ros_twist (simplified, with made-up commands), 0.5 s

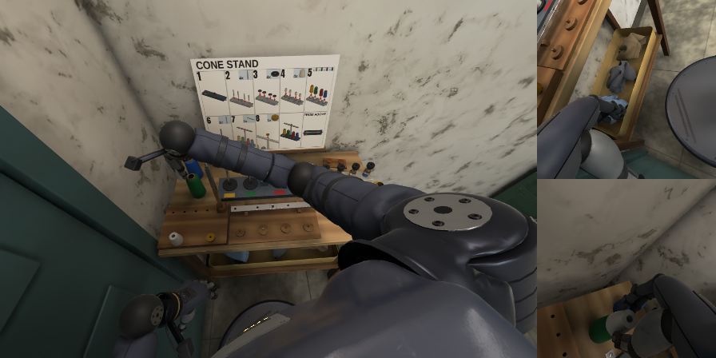R 602 -28 179, 0 0 -100, 99 14 0, 23, tips 15 27 124, 24 66 125, 6 65 125, -10 41 57, -22 41 52. L 267 97 -22, -13 25 -96, -34 90 28, 96, tips 15 12 123, 21 -106 124, 4 -106 125, -13 -107 122, -28 -104 102. Base. Head -33 52. Camera 114 -40 662, 52 -33 -79, -54 -84 0

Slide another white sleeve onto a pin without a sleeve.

right_twist: {linear: {x: -0.014, y: -0.227, z: 0.028}, angular: {x: 0.00, y: 0.00, z: -0.38}}
right_gripper: {position: 0.009}
right_thumb: {thumb_x: 0.000, thumb_y: 0.000, thumb_z: 0.000}
right_index: {index_x: 0.000, index_y: 0.000, index_z: 0.000}
right_middle: {middle_x: 0.000, middle_y: 0.000, middle_z: 0.000}
right_ring: {ring_x: 0.000, ring_y: 0.002, ring_z: -0.002}
right_little: {little_x: -0.001, little_y: 0.003, little_z: -0.002}
left_twist: {linear: {x: 0.000, y: 0.000, z: 0.000}, angular: {x: 0.00, y: 0.00, z: 0.00}}
left_gripper: {position: 0.096}
left_thumb: {thumb_x: 0.000, thumb_y: 0.000, thumb_z: 0.000}
left_index: {index_x: 0.000, index_y: 0.000, index_z: 0.000}
left_middle: {middle_x: 0.000, middle_y: 0.000, middle_z: 0.000}
left_ring: {ring_x: 0.000, ring_y: 0.000, ring_z: 0.000}
left_little: {little_x: 0.000, little_y: 0.000, little_z: 0.000}
cmd_vel: {linear: {x: 0.000, y: 0.000}, angular: {z: 0.000}}
head: {pan: 0.00, tilt: 0.00}
